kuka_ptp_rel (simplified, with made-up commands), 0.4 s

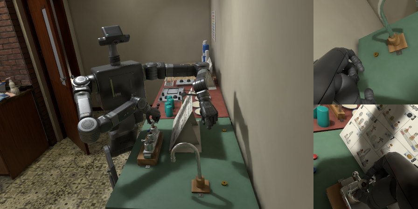R joints 64 12 -88 122 70 -59 21, 159 124 154, -30 0 -95, -2 100 0, 8, tips 15 31 124, 16 64 125, 7 45 62, -10 43 56, -22 42 51. L joints 80 64 -84 108 -114 55 -148, 497 271 202, 0 0 -100, -95 31 0, 23, tips 17 -21 106, 17 -73 108, 6 -44 74, -10 -41 66, -21 -39 60. Torso joints 374. Base. Camera 1287 -370 747, -84 40 -36, 46 88 -11

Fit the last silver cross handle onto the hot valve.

R: PTP_REL {A1 -0.29, A2 0.12, A3 -0.34, A4 -0.30, A5 -0.15, A6 0.27, A7 -0.48}
R: GRIP(0.0)
L: GRIP(23.1)
